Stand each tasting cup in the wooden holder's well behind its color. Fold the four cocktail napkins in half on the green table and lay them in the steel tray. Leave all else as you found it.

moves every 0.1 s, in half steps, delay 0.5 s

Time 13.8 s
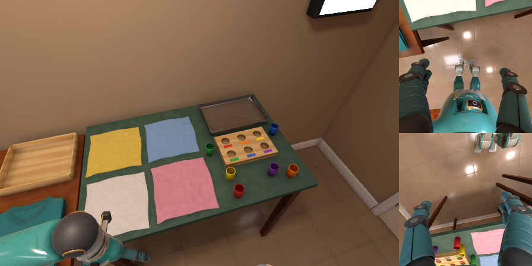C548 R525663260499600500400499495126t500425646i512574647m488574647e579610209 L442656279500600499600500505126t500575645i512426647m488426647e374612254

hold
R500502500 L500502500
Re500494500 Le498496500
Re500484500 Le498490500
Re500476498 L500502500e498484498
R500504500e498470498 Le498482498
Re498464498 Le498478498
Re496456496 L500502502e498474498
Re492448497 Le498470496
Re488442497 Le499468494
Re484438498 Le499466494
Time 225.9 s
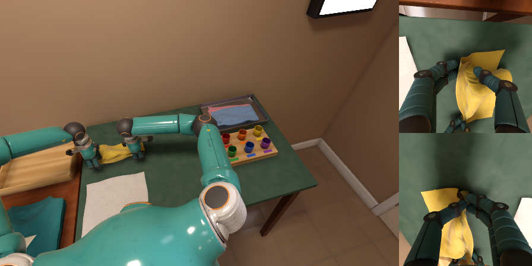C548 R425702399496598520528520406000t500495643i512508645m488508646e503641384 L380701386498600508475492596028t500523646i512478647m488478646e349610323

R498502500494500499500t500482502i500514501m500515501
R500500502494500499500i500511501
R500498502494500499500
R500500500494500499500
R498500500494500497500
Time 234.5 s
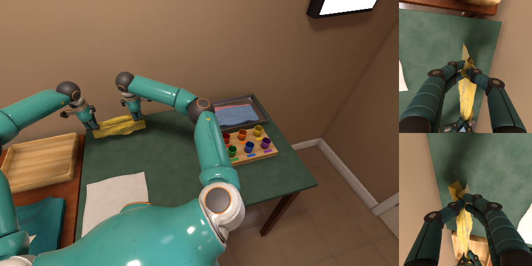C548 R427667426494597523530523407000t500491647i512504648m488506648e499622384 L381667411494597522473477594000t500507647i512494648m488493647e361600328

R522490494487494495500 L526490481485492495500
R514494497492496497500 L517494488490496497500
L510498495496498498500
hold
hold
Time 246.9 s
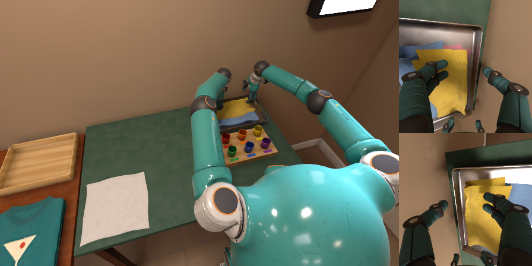C548 R564688487492594534526535410065t500458646i512541647m488541647e614632407 L518687473490594534477465591066t500542645i512459647m488459646e501619384

R502484480492500499500 L502486482494500499500
R501490486 L501488488496500498500
R501496494
L500498498498500500500
R500500500
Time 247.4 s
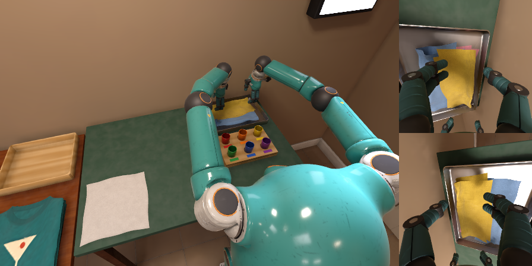C548 R565682479494596526527527407065t500458646i512541647m488541647e617629407 L519681466493597525476474593066t500542645i512459647m488459646e497613383

hold
hold
B500501500
B499504500
B499508500
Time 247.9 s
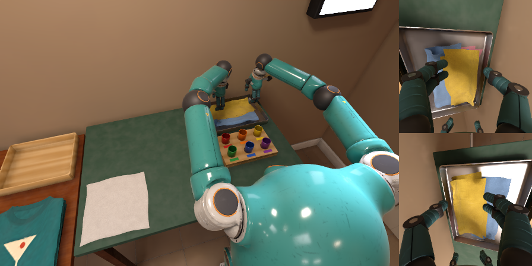C548 R565680477495597523527524407065t500458646i512541647m488541647e619628407 L519679463493597522476477594066t500542645i512459647m488459646e495611382

B499511500
B498514500
B498516500
B498519500
L500500500 B497522500
B497525500
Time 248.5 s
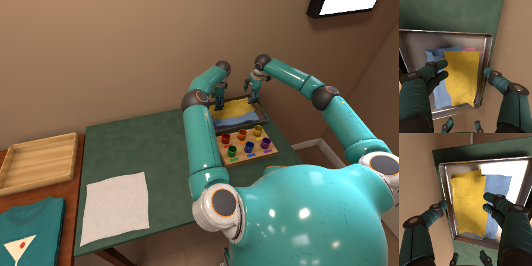C548 R563680476494597523527524407065t500458646i512541647m488541647e617628407 L517679463493597522476477594066t500542645i512459647m488459646e494611381

B497527501
B496529501
B496531500
B496533500
B495535500
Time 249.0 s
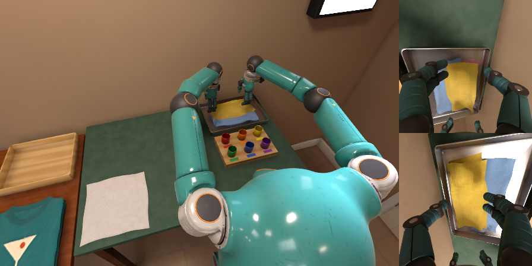C548 R554680473494597523527524407065t500458646i512541647m488541647e608628404 L507679460493597522476477594066t500542645i512459647m488459646e485611378

B495536500
B495537500
B495538501
B495539501
B495540500
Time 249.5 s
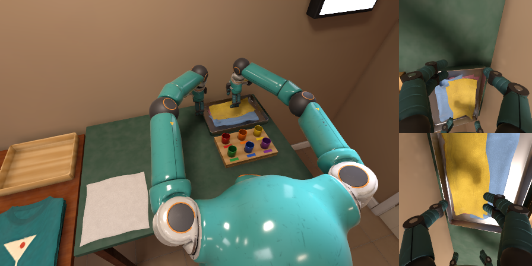C548 R536680467494597523527524407065t500458646i512541647m488541647e589628398 L489679454493597522475477594066t500542645i512459647m488459646e466611372

B495540500
B495540500
B495540501
B495540501
B495539500
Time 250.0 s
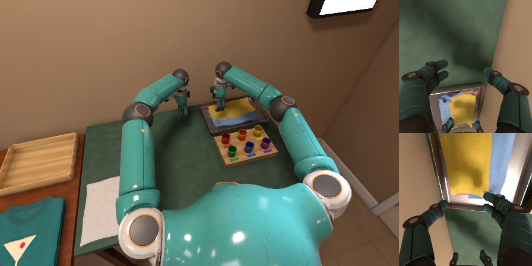C548 R518680461494597523527524407065t500458646i512541647m488541647e573628392 L471679448493597522475477594066t500542645i512459647m488459646e450611367

B495537500
B495536500
B496535500
B496534500
B496532501
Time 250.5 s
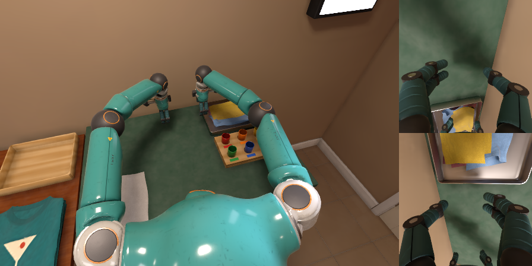C548 R495680453495597523527524407065t500458646i512541647m488541647e548628384 L448679440493597522475477594066t500542645i512459647m488459646e425611358

B496530501
B497527500
B497525500
B497523500
B497520500
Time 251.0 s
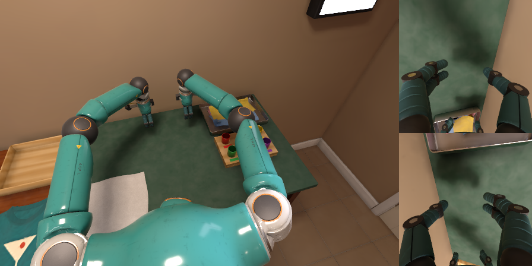C548 R478680448495597523527524407065t500458646i512541647m488541647e534628379 L432679434493597522475477594066t500542645i512459647m488459646e411611353

B498517500
B498514500
B499512500
B499509500
B499505500
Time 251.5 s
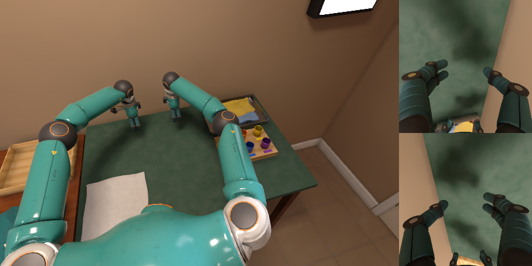C548 R465680444495597523527524407065t500458646i512541647m488541647e520628375 L419679430493597522475477594066t500542645i512459647m488459646e397611349

hold
hold
hold
hold
hold
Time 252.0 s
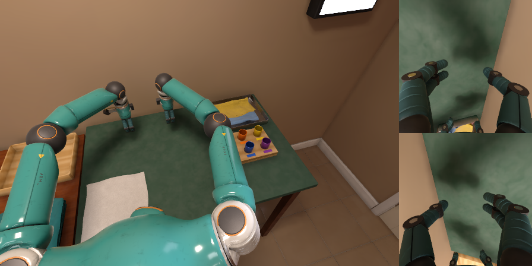C548 R458680441495597523527524407065t500458646i512541647m488541647e512628372 L412679428493597522475477594066t500542645i512459647m488459646e389611346

hold
hold
R497502488t500503500i500497500m500497500 L497502488t500496500i500503500m500503500
R494504475498500500500t500510500i500490500m500490500 L494502476498500500500t500489500i500510500m500505500
R492504463t500504500i500497500m500497500 L489502465t500494500i500505500m500505500
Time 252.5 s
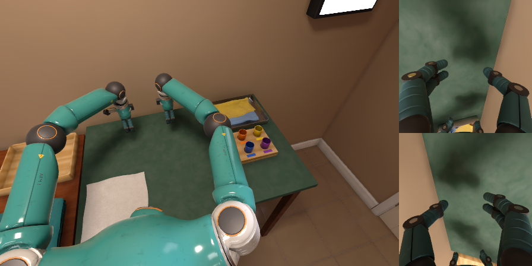C548 R459680441494597523527524407065t500458646i512541647m488541647e512628372 L412679428493597522475477594066t500542645i512459647m488459646e390611346

R490504455496500498500t500502500i500498500m500498500 L488504455498500498500t500495500i500505500m500505500
R486508439t500501500i500499500m500499500 L484506441496500498500t500497500i500504500m500505500
R483510425494500499500t500505499i500495499m500495499 L479508428494500499500t500497500m500505500
R482512413494500499500t500503500i500496500m500496500 L476510418494500499500t500497500m500502500
R477512408494500499500t500503500i500498500m500498500 L475510412494500499500t500494499i500505499m500504499
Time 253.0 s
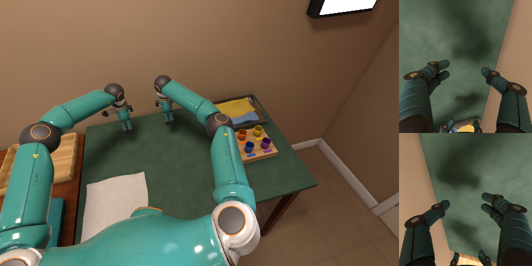C548 R457680437494597523527524407053t500464646i512535647m488535647e516629372 L411680423493597522475477594054t500535645i512466647m488463646e385608344

R477512406492500497500t500506499i500496499m500496499 L475512408494500499500t500499500i500502500m500501500
R477512406492500497500t500502500i500498500m500498500e504502500 L475512408494500497500t500501500i500499500
R477512406492500499500t500499500i500499500m500499500 L475510408494500497500
R479512406492500499500 L475512408492500499500e453478452
R479512408494500499500 L475510408492500499500
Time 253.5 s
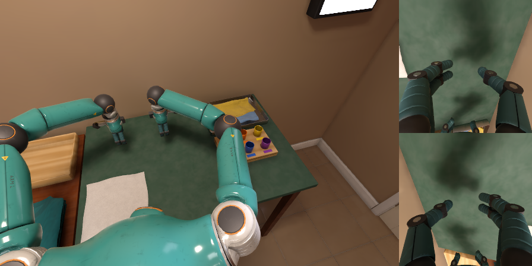C548 R453682419496598520527520406047t500467645i512532647m488532647e521630372 L406681406494598518475481595046t500532645i512469647m488468646e372602338

R479514408494500497500 L475510408492500499500
R477514406492500497500 L475512408494500499500
R477512406492500497500 L473510410494500499500
R477512408494500499500 L475510410494500499500
R479512410494500499500 L475512410492500499500e462496443
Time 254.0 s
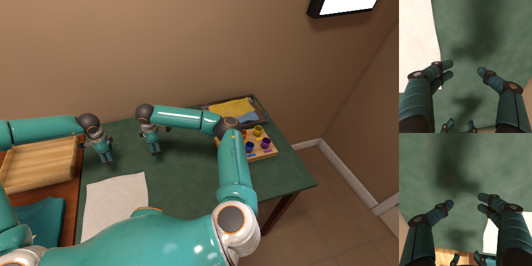C548 R446685394497599514527514405044t500469645i512530647m488530646e522632372 L399684381496599513474486596045t500531645i512469646m488469646e356596326

R480512416494500499500 L478512418
R483512425494500499500 L481510429494500499500
R488516439494500499500 L484516441494500499500
R492516455494500499500 L490518455496500498500
R497524466494500499500 L497524464494500499500
